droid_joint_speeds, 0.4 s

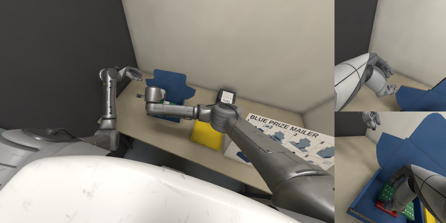R joints 62 -1 -84 79 21 -85 98, 573 215 881, 2 0 -100, 100 2 2, 51, tips 13 17 134, 24 83 136, 7 84 135, -11 79 131. L joints 16 17 23 103 48 -72 33, 670 379 982, 32 -75 -58, -92 -39 0, 30, tips 15 -28 134, 25 -74 135, 6 -74 135, -11 -74 131. Torso joints 813. Base. Head 16 57. Camera 123 23 1498, 53 15 -84, 28 -96 0

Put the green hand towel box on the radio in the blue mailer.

[0.10, -0.04, -0.40, -0.23, 0.15, 0.33, 0.29, 0.66, 0.000, 0.000, 0.000, 0.000, 0.000, 0.000, 0.000, 0.000, 0.000, 0.000, 0.000, 0.000, 0.00, 0.00, 0.00, 0.00, 0.00, 0.00, 0.00, 0.71, 0.000, 0.000, 0.000, 0.000, 0.000, 0.000, 0.000, 0.000, 0.000, 0.000, 0.000, 0.000, 0.002, 0.000, 0.000, 0.000, 0.00, 0.00]
